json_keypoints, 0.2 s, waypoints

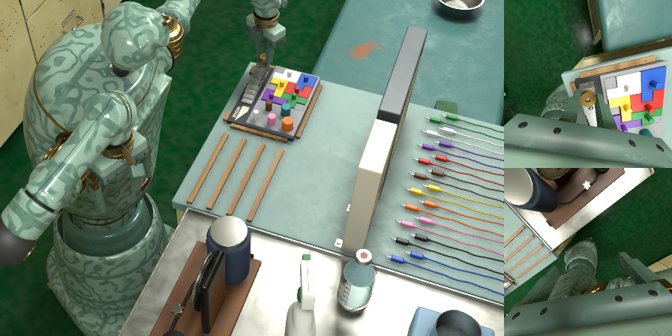R 296 -298 266, 0 0 -100, -37 -93 0, 110. L 343 417 67, 0 0 -100, 90 -43 0, 27. Base. Camera 830 -1051 1359, -22 62 -75, 93 35 2
{"right": {"points": [296.4, -298.4, 386.1, 320.1, -238.0, 266.1, 271.5, -358.6, 266.1]}, "left": {"points": [342.7, 416.5, 186.6, 363.9, 406.8, 66.6, 321.8, 427.0, 66.6]}, "base": [0.0, 0.0, 0.000]}

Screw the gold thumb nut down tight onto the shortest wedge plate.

{"right": {"points": [296.3, -298.5, 386.2, 320.1, -238.0, 266.1, 271.5, -358.6, 266.2]}, "left": {"points": [344.5, 416.2, 187.2, 353.5, 412.0, 67.2, 335.8, 421.2, 67.2]}, "base": [-0.1, 0.1, 0.000]}
